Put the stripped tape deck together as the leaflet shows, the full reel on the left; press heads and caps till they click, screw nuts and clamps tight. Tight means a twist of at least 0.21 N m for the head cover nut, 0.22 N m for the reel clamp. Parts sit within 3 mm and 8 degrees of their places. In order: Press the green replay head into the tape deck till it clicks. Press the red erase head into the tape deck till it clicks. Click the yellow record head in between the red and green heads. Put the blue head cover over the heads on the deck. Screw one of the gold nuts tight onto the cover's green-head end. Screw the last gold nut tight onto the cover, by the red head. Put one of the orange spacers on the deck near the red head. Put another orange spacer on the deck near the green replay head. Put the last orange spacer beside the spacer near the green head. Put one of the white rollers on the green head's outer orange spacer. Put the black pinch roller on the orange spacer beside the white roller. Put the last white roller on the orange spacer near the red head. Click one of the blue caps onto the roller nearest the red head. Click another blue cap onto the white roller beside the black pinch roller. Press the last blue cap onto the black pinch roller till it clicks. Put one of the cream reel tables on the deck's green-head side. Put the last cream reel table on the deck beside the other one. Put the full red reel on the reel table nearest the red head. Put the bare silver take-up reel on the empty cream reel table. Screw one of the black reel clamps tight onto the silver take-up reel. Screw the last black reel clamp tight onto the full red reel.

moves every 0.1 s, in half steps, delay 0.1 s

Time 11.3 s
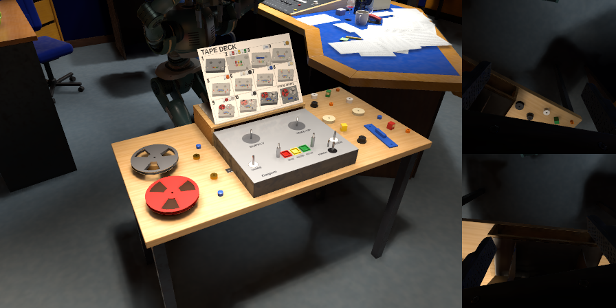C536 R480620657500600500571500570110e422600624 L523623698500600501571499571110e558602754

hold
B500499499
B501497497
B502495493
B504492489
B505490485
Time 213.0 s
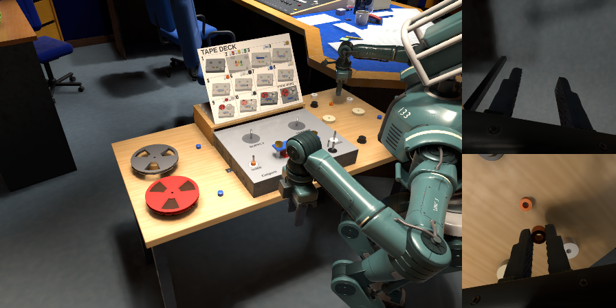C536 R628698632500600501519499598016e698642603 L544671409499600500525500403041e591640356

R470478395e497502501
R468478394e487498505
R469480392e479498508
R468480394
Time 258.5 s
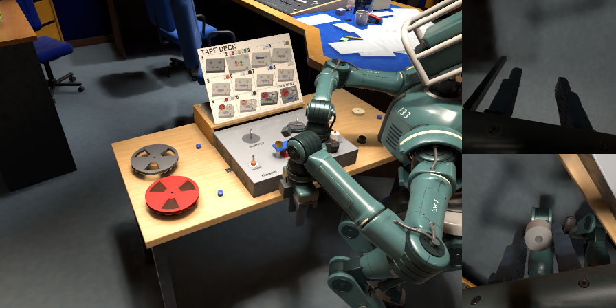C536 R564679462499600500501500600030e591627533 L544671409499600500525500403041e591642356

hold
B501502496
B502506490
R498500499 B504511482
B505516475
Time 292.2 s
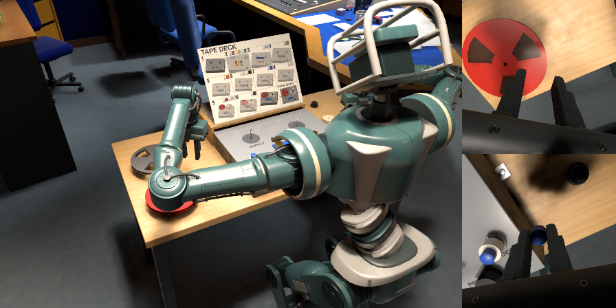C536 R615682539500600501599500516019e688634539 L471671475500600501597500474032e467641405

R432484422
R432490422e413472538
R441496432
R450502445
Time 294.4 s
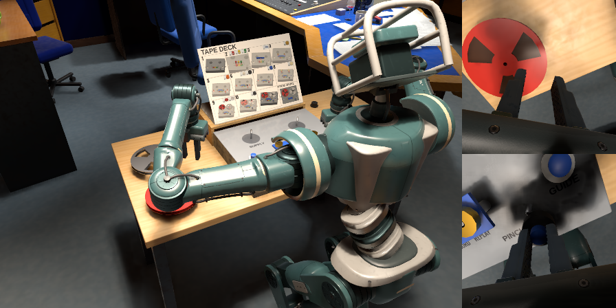C536 R595687516500600501598500518019e663632549 L471671475500600501597500474032e467641405

hold
hold
R500510500
R500504500
R500502500
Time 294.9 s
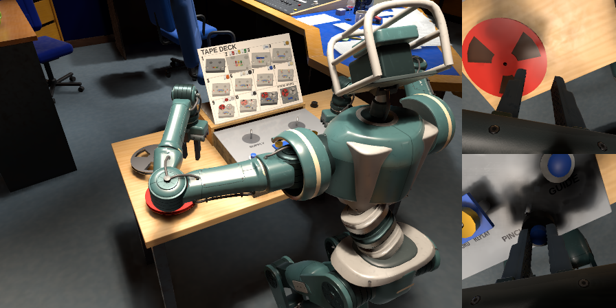C536 R595687516500600501598500518019e663632549 L471671475500600501597500474032e467641405

R500500500
R500498500
hold
hold
R500500500
hold
R500502500
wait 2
R500502500498500499515
R500502500498500499513
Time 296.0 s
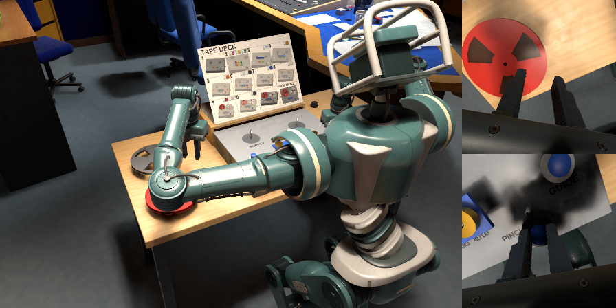C536 R595687516500600501598500518020e663632549 L471671475500600501597500474032e467641405

hold
hold
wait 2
R500484500500500500540
R501468503500500500540
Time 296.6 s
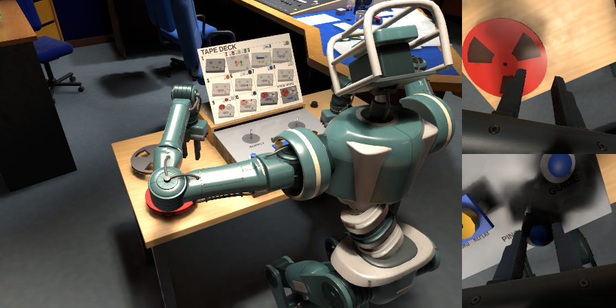C536 R595687516500600500598500518032e663631549 L471671475500600501597500474032e467641405

R506464516502500501538
R517470531
R530482555
R541494575
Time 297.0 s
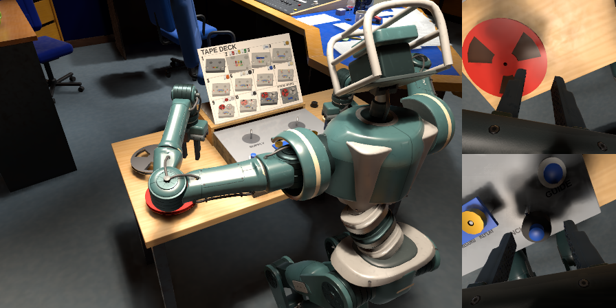C536 R597680521500600501598500518067e670630547 L471671475500600501597500474032e467641405

R549502587
R551504591500502500500e568510469
R551508591
R551510593
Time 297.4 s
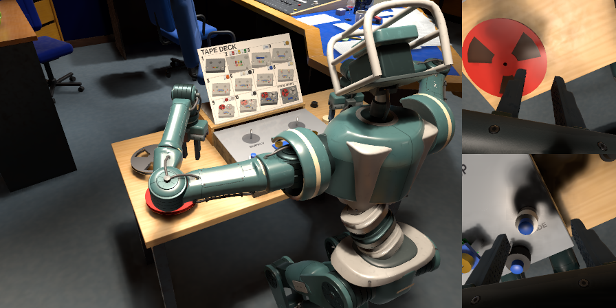C536 R607680539499600500599501517074e684633541 L471671475500600501597500474032e467641405

R551516591
R551518591
R550522590
R548524589
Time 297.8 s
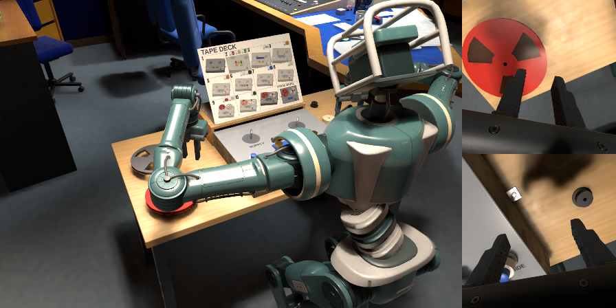C536 R618683559500600500599500517074e691637537 L471671475500600501597500474032e467641405

R548524589501502498500
R548522589
R549522592
R549524592
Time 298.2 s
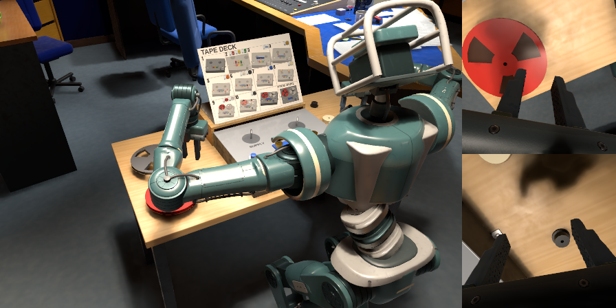C536 R629688578500600500599500516074e691639537 L471671475500600501597500474032e467641405

R547524591
R547524591e475500517
R547524591
R546522588
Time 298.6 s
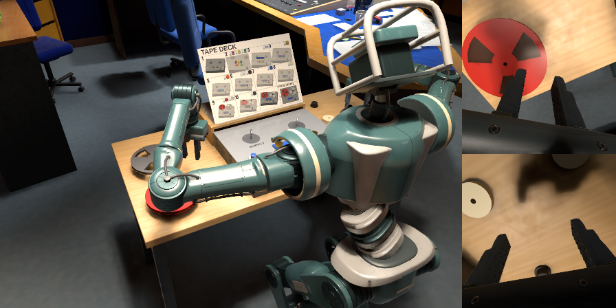C536 R639693597501600500599500516074e687640540 L471671475500600501597500474032e467641405

R542522582502502501500
R536518571
R522520549
R510522526
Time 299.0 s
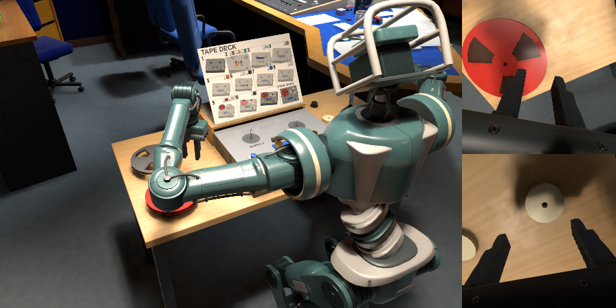C536 R649698613500600500599500515074e678641545 L471671475500600501597500474032e467641405

R500516511
R498506504
hold
hold
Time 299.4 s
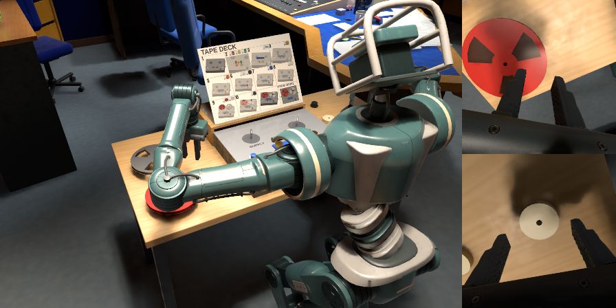C536 R649700615500600500599500515074e677642545 L471671475500600501597500474032e467641405

R500510500
R501524498
R501538498
R499546497
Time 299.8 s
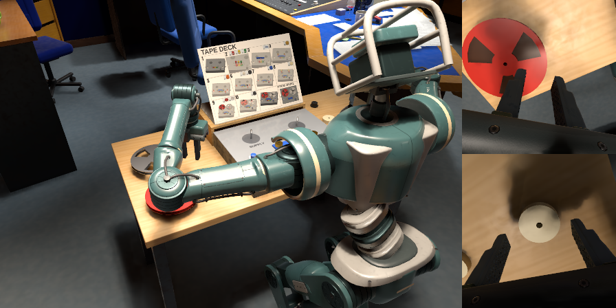C536 R649705615500600500599500515074e677644545 L471671475500600501597500474032e467641405

R498540499
R500530500
R500516500
hold
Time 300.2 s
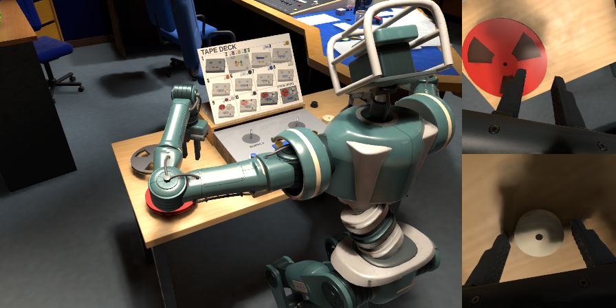C536 R649712615500600500599500515074e677647545 L471671475500600501597500474032e467641405

hold
hold
R500500500500500500460
R500500500500500500460
R500500500500500500460
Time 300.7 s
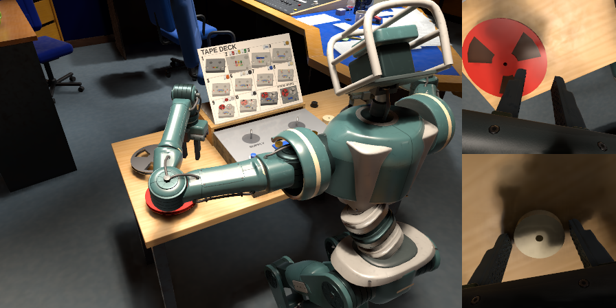C536 R649712615500600500599500515061e677647545 L471671475500600501597500474032e467641405

R500500500500500500460
R500500500500500500490
R500500500500500500490
R500500500500500500490
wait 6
R496482498
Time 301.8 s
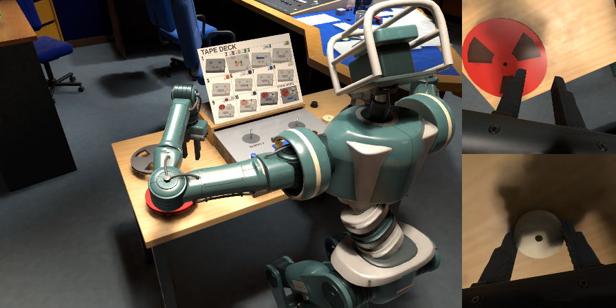C536 R649712615500600500599500515054e677647545 L471671475500600501597500474032e467641405

R490466493
R468460479
R446464463500502500500
R427466452
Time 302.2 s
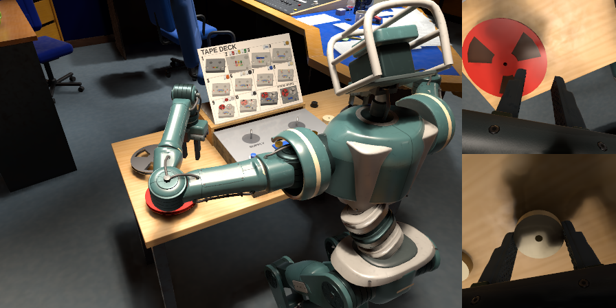C536 R643704611500600501599500515054e679644544 L471671475500600501597500474032e467641405

R417466445498504499500
R412468441498504499500e493482506
R411468440499504502500e487480505
R411468440499504502500
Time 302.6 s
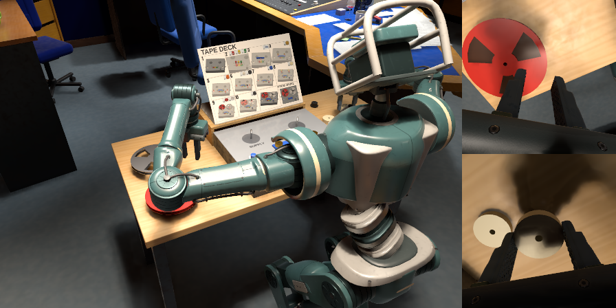C536 R625697599500600501599500512054e678640545 L471671475500600501597500474032e467640405

R412468441
R412466441500502500500
R412466441500504500500
R411468440
